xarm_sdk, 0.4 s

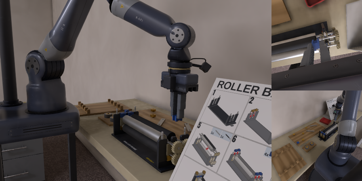R 357 -426 147, -1 1 -100, 4 -100 -1, 16. Base. Camera -94 -979 337, 48 86 -17, 87 -49 0
arm.set_servo_cartesian([357.4, -425.9, 147.2, -179.4, 0.3, 2.3])
arm.set_gripper_position(127)
base.move(0.0, 0.0, 0.0)

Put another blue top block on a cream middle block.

arm.set_servo_cartesian([342.1, -453.4, 118.8, -179.4, 0.3, 0.3])
arm.set_gripper_position(65)
base.move(0.0, 0.1, 0.0)
